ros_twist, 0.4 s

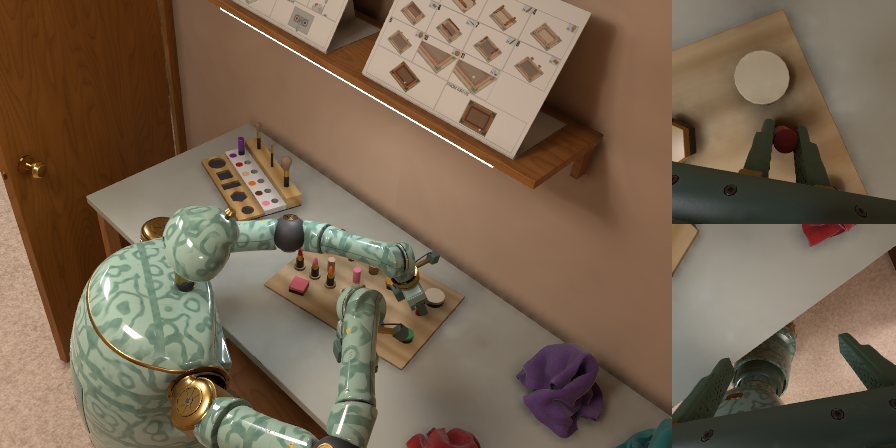R 418 -232 199, 0 0 -100, 0 -100 0, 110. L 712 33 34, 42 -2 -91, -5 -100 0, 21. Base. Camera 25 -1054 1413, 28 70 -66, 94 -33 5

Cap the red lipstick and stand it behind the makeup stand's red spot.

right_twist: {linear: {x: 0.000, y: 0.000, z: 0.000}, angular: {x: 0.00, y: 0.00, z: 0.00}}
right_gripper: {position: 0.110}
left_twist: {linear: {x: -0.006, y: 0.006, z: 0.033}, angular: {x: 0.00, y: 0.00, z: 0.00}}
left_gripper: {position: 0.000}
cmd_vel: {linear: {x: 0.000, y: 0.000}, angular: {z: 0.000}}
